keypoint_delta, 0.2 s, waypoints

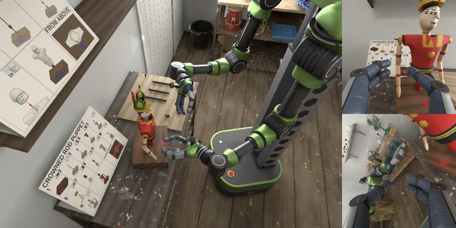R 36 865 672, -2 42 -91, -58 74 35, 31, tips 0 -25 145, 12 23 146, -12 24 147. L -54 894 504, -99 2 14, 14 9 99, 34, tips 0 26 145, 12 -25 147, -12 -25 147. Base. Camera 1877, -3 80 60, 100 4 0

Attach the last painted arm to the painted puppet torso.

R501500500506491496492508504t500491500i500510500m500509500 L518494497502501509499499490t500508500i500492500m500492500 B500500500
